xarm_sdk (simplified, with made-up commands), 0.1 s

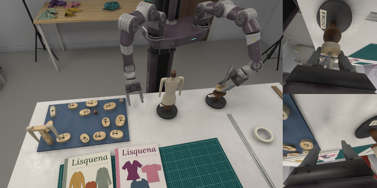R 360 -459 85, 59 -6 -80, 15 99 4, 74. L 508 81 149, -19 -63 -75, 96 -29 0, 55. Base. Camera 1062 -737 975, -62 28 -73, 40 92 1
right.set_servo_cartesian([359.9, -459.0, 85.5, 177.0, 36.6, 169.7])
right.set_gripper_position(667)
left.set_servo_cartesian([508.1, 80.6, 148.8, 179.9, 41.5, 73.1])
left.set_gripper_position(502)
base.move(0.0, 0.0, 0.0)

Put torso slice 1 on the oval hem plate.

right.set_servo_cartesian([374.8, -523.5, 75.0, 179.4, 39.5, 159.5])
left.set_servo_cartesian([507.0, 79.7, 119.4, 180.0, 41.4, 73.2])
left.set_gripper_position(414)
base.move(-0.1, 0.0, 0.0)
